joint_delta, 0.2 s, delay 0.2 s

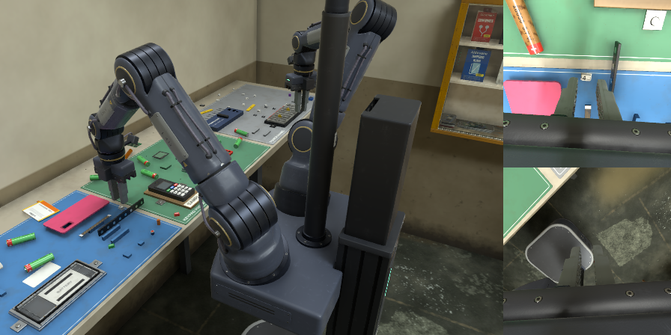R joints 9 -17 -34 112 -25 69 -1, 202 -471 1024, 0 0 -100, -57 -82 0, 15. L joints -24 45 -14 88 -12 53 -72, 512 103 892, 0 0 -100, -100 5 0, 24. Torso joints 498. Base. Camera -263 790 1535, 40 -77 -49, -89 -46 1

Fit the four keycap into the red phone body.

R500500500500500500501500 L504509501502499485501500
